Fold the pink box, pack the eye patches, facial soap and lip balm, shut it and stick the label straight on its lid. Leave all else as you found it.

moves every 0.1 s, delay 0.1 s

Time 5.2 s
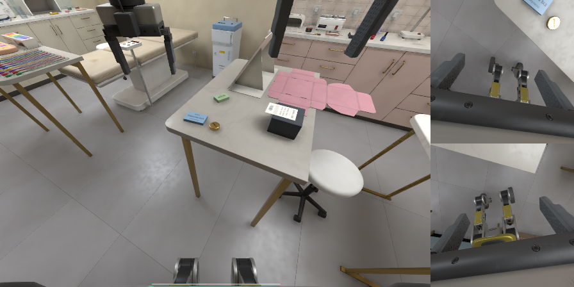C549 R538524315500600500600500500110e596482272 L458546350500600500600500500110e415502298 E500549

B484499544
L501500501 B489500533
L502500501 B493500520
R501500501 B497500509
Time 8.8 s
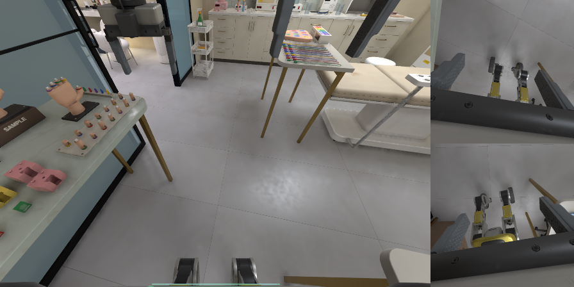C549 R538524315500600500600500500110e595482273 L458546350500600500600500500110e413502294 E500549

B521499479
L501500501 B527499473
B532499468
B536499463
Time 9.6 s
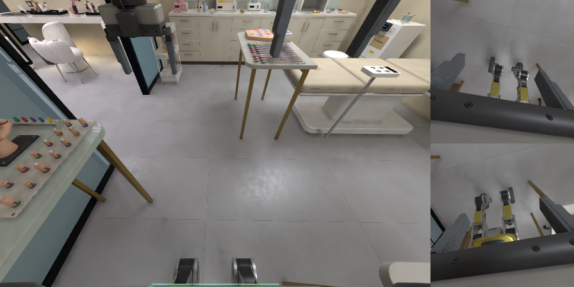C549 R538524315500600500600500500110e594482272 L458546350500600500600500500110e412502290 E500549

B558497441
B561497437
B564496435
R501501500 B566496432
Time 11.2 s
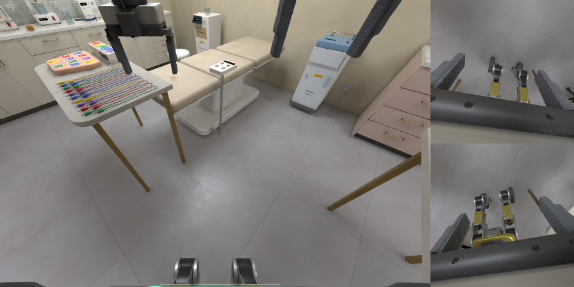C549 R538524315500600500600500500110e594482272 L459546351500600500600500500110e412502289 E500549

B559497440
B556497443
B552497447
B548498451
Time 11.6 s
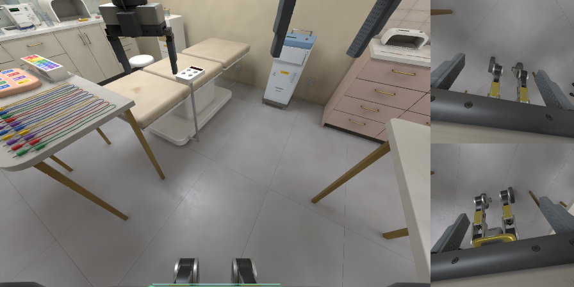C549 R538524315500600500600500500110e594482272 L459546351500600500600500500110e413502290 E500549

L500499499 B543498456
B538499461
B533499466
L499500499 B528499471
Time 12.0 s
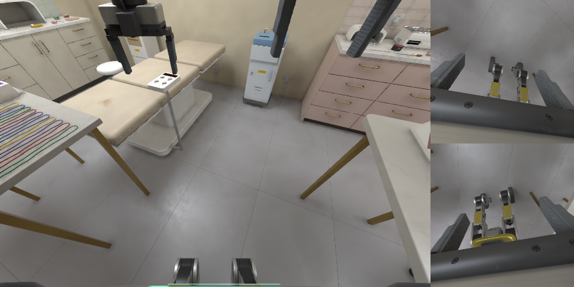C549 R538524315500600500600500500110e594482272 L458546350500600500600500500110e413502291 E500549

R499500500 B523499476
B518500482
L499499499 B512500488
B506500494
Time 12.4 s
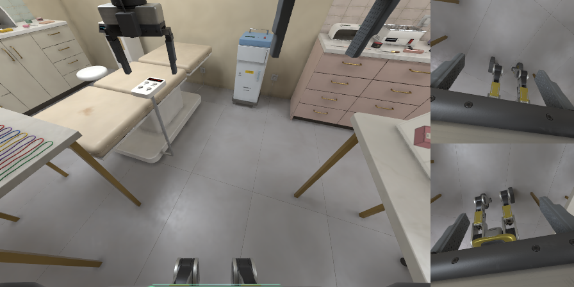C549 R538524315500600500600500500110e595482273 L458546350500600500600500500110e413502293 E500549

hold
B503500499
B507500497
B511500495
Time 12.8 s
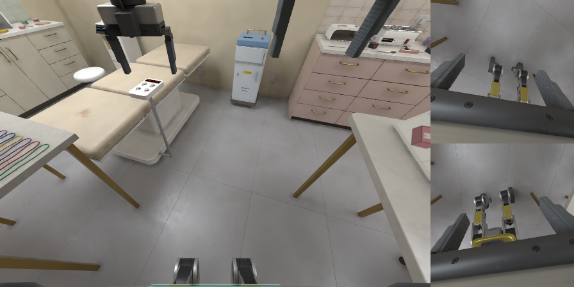C549 R538524315500600500600500500110e595482273 L458546350500600500600500500110e414502294 E500549

B515500493
B519500492
B522500491
L500501501 B525500489
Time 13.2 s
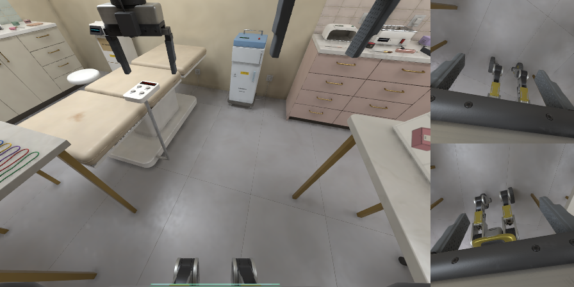C549 R538524315500600500600500500110e595482272 L458546350500600500600500500110e413502293 E500549

B528500487
R500500500 B532500486
B535499485
B538499483
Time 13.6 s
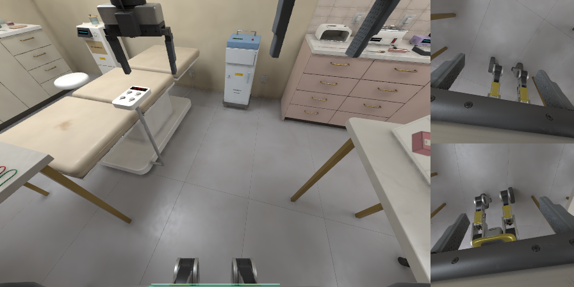C549 R538524315500600500600500500110e595482272 L458546350500600500600500500110e413502292 E500549

B541499481
B544499480
B547499479
B550499478
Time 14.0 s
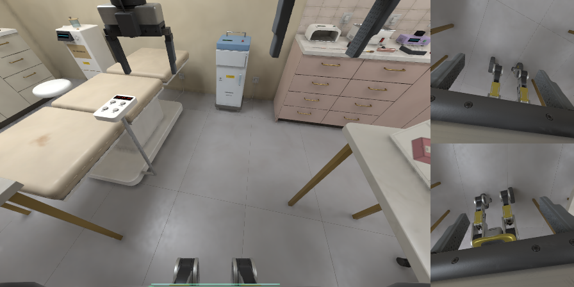C549 R538524315500600500600500500110e595482271 L458546350500600500600500500110e413502291 E500549

B553499477
L501500501 B555499476
B558499475
B560499474
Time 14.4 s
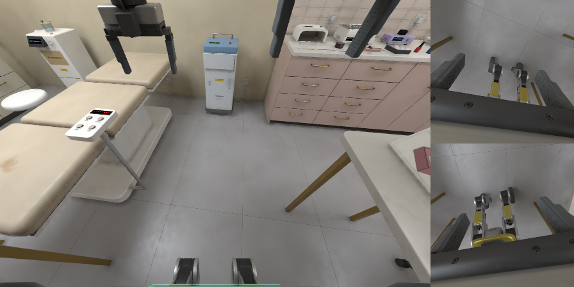C549 R538524315500600500600500500110e595482271 L458546351500600500600500500110e413502291 E500549

B562499472
B564498471
R501500500 B566498471
B567498471
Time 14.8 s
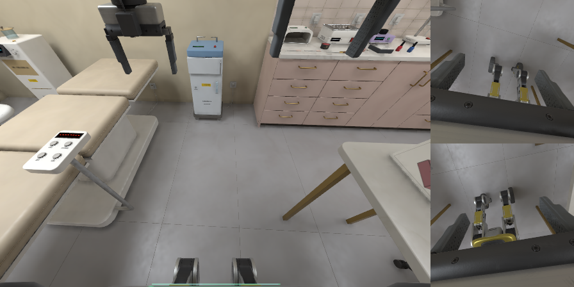C549 R538524315500600500600500500110e594482271 L458546351500600500600500500110e413502290 E500549

B569498470
B570498469
B571498468
B572498468
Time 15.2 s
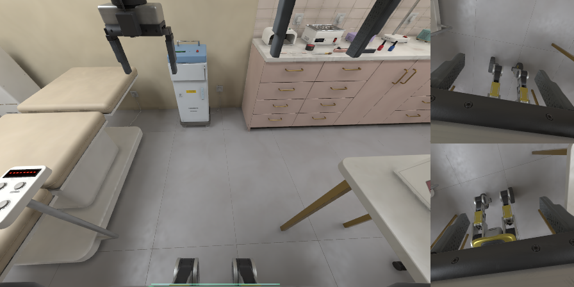C549 R538524315500600500600500500110e594482270 L458546351500600500600500500110e413502290 E500549

B574498468
B574498467
B574497467
B575497467
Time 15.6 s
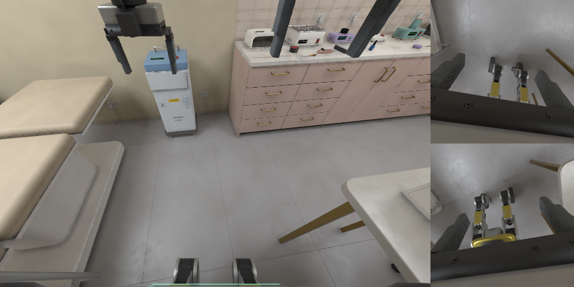C549 R538524315500600500600500500110e595482270 L458546351500600500600500500110e413502289 E500549

B575498467
B575498467
B574498467
B574498467
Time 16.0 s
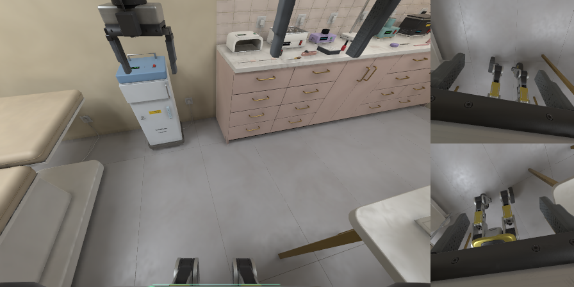C549 R538524315500600500600500500110e595482270 L458546351500600500600500500110e413502289 E500549

B573498467
B573498468
B572498469
B570498469
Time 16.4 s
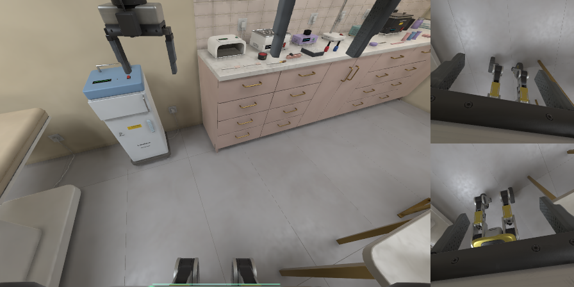C549 R538524315500600500600500500110e595482270 L458546351500600500600500500110e413502290 E500549

B569498469
B568498470
B566498471
B564498471
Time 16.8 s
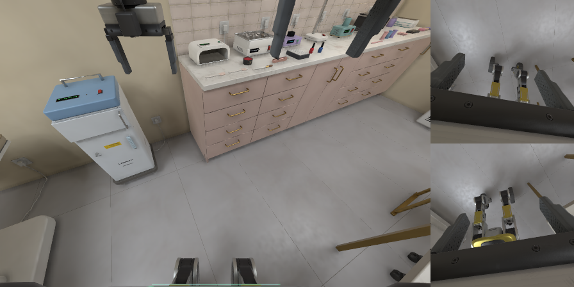C549 R538524315500600500600500500110e594482270 L458546351500600500600500500110e413502290 E500549

L500500499 B563498472
B561499474
B558499475
B555499475
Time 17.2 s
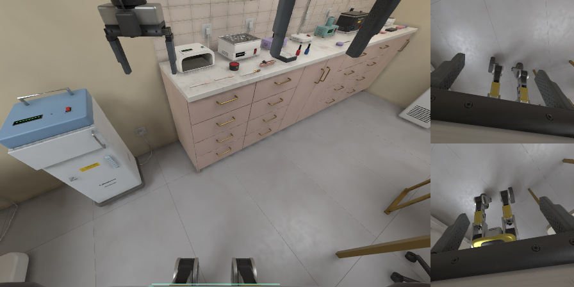C549 R538524315500600500600500500110e595482270 L458546350500600500600500500110e413502290 E500549

B553498476
B551499478
B548499479
B545499480
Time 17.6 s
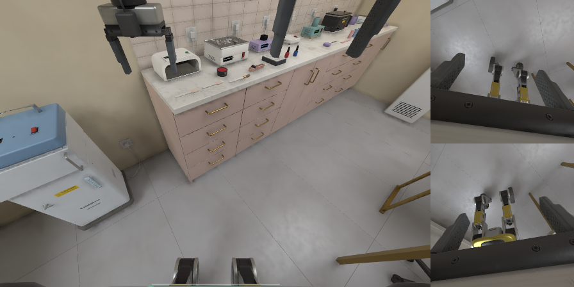C549 R538524315500600500600500500110e595482271 L458546350500600500600500500110e413502291 E500549

B542499481
R500500500 B539500483
R499500500 B536500484
B532500486
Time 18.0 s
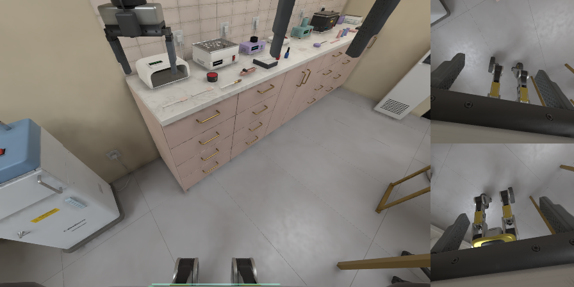C549 R538524315500600500600500500110e595482271 L458546350500600500600500500110e413502292 E500549

B529499487
B526499488
B522500490
B519500492
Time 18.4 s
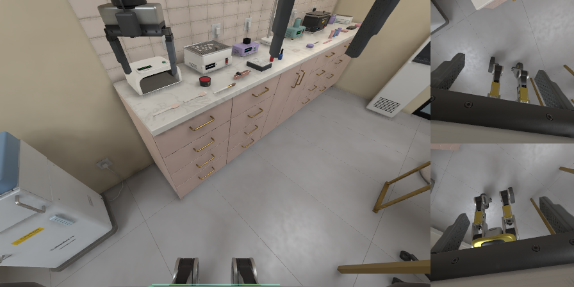C549 R538524315500600500600500500110e595482272 L458546350500600500600500500110e413502293 E500549

B515500494
B511500495
B508500496
hold
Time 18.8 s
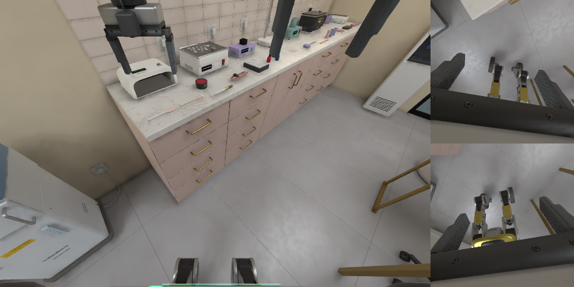C549 R538524315500600500600500500110e595482273 L458546350500600500600500500110e414502294 E500549

B502500499
B504500496
B509500491
L500501501 B514500486
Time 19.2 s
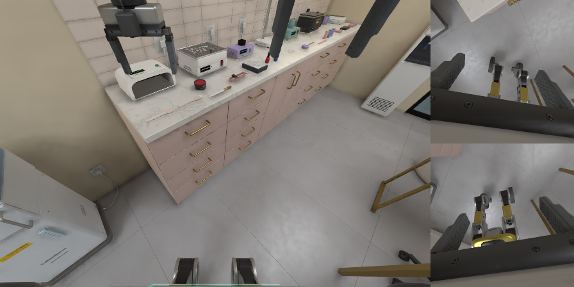C549 R538524315500600500600500500110e595482273 L458546351500600500600500500110e414502294 E500549

B519500481
B524499476
B529499471
L501500501 B533499467
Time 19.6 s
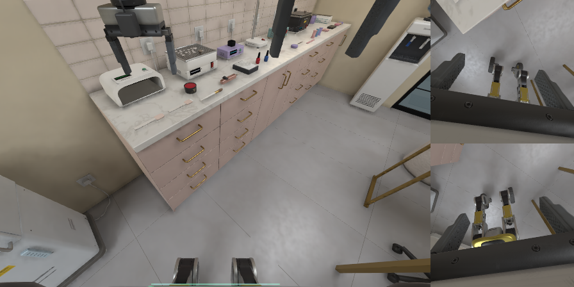C549 R538524315500600500600500500110e594482273 L458546350500600500600500500110e413502292 E500549

L501500501 B537499463
R501500500 B541499459
B545498454
B549498450
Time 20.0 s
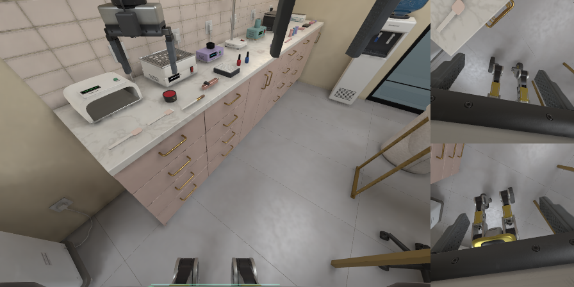C549 R538524315500600500600500500110e594482272 L458546350500600500600500500110e413502291 E500549

B552497447
B555497444
B559497441
B562497438
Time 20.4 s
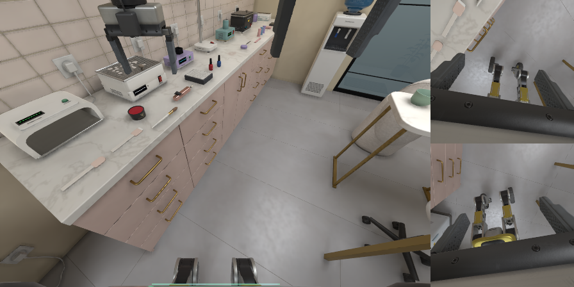C549 R538524315500600500600500500110e594482272 L458546350500600500600500500110e412502289 E500549

L501501501 B564496435
B566495433
B568495431
B570496429
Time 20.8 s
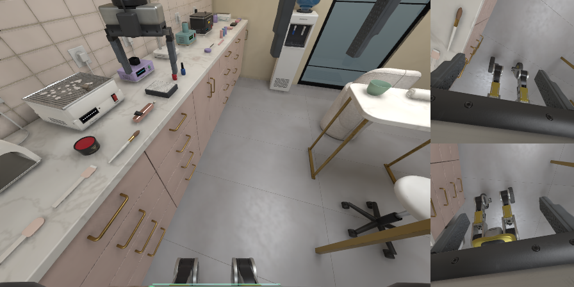C549 R538524315500600500600500500110e594482272 L459546351500600500600500500110e412502289 E500549

B571496427
B572495427
B573495426
B574495426
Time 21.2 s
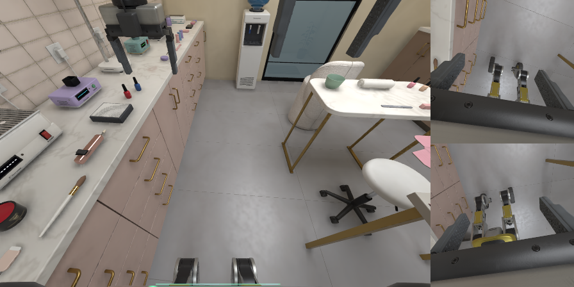C549 R538524315500600500600500500110e594482272 L459546351500600500600500500110e412502288 E500549

B573495426
B573495426
R501500499 B572495426
B571495428
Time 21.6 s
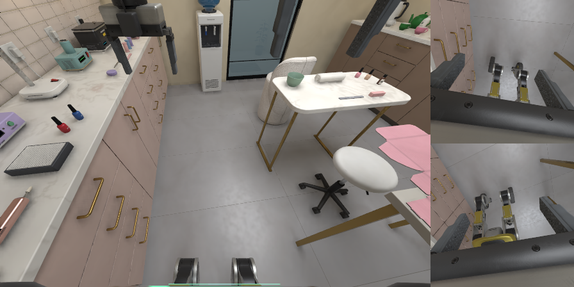C549 R538524315500600500600500500110e594482272 L459546351500600500600500500110e412502288 E500549

B570495429
B569496430
B567496432
B564496435
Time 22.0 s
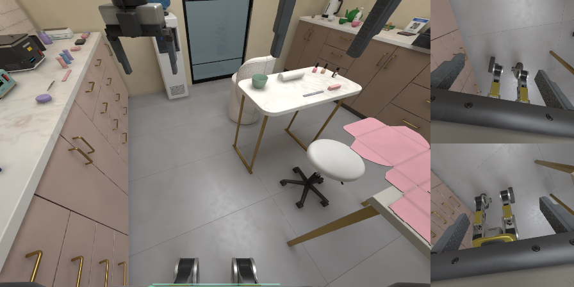C549 R538524315500600500600500500110e594482272 L458546351500600500600500500110e412502289 E500549

B562496438
B559497440
B556497443
B552497447
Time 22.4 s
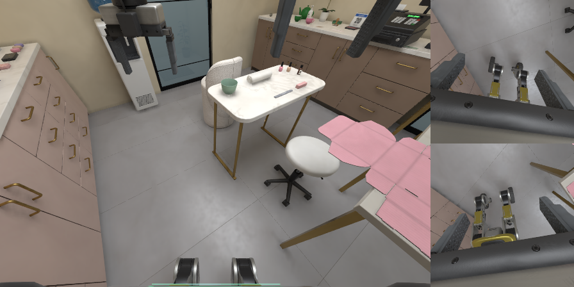C549 R538524315500600500600500500110e594482272 L458546350500600500600500500110e413502289 E500549

L500499499 B549498450
B546498454
B542498458
B537499462
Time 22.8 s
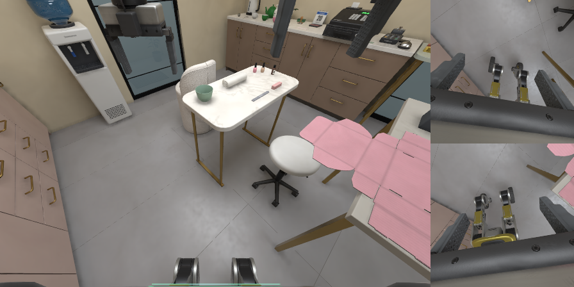C549 R538524315500600500600500500110e594482272 L458546350500600500600500500110e413502291 E500549

B533499466
B529499471
L499500500 B524500476
B519500480
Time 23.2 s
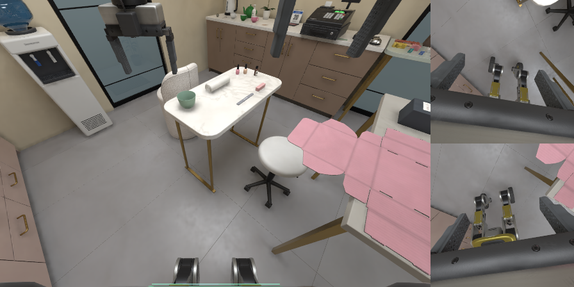C549 R538524315500600500600500500110e595482272 L458546350500600500600500500110e413502292 E500549

B514500485
R499500500 B510500490
R499500500
L499500499 B501500497
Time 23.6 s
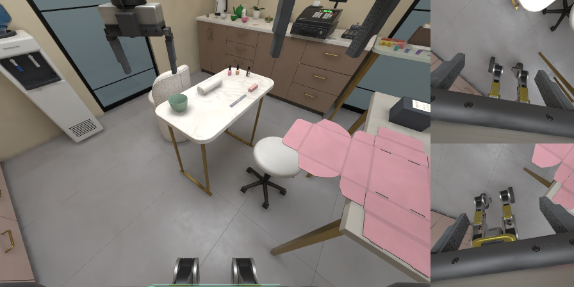C549 R538524315500600500600500500110e595482273 L458546350500600500600500500110e414502294 E500549

B500500491
B500500482
B500500473
R501500500 L501500501 B501500464
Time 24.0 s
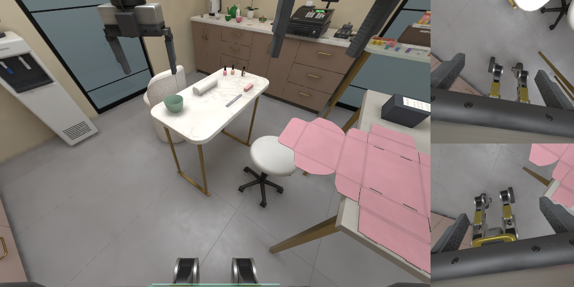C549 R538524315500600500600500500110e594482274 L458546350500600500600500500110e413502293 E500549

L501500500 B501500456
R501500500 B501500449
L501500500 B501500442
B501500436
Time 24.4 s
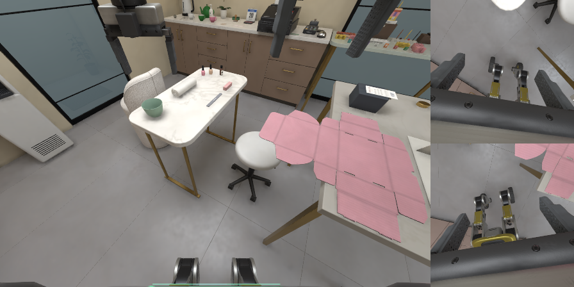C549 R538524315500600500600500500110e594482275 L458546350500600500600500500110e412502292 E500549

B501500431
B501500427
L501500500 B501500424
R501500500 B500500421
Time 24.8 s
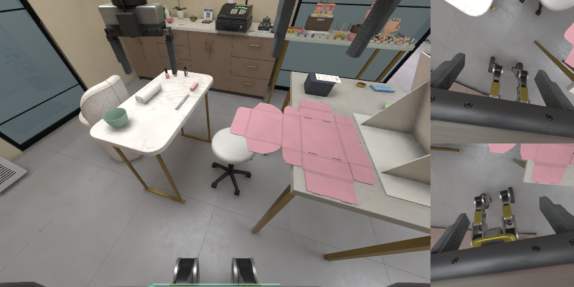C549 R538524315500600500600500500110e594482276 L458546351500600500600500500110e412502292 E500549

B500500420
B501500420
B501500421
B501500423
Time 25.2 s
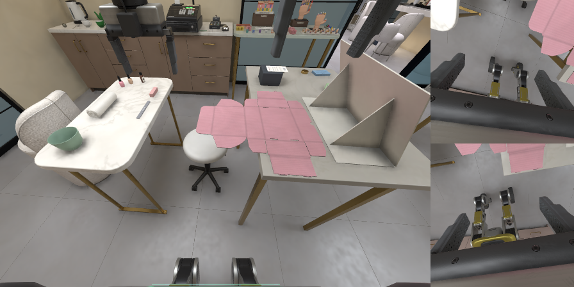C549 R538524315500600500600500500110e594483276 L459546351500600500600500500110e412502292 E500549

B501500427
B501500430
R499500500 L499500500 B501500435
B501500441
